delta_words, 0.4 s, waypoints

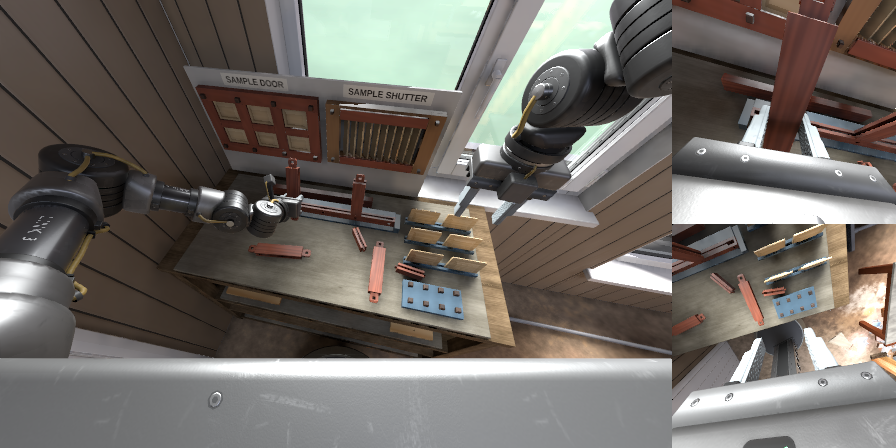R 260 319 254, 0 100 0, 96 0 -28, 56. L -143 562 512, 18 53 83, 98 -4 -19, 39. Base. Head 0 54. Camera 707, 0 81 58, 100 0 0

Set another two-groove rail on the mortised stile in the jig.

R right 0 L right 89 up 8 away 27 tipaway 26 cw 1 tipright 4 close 39 E500500
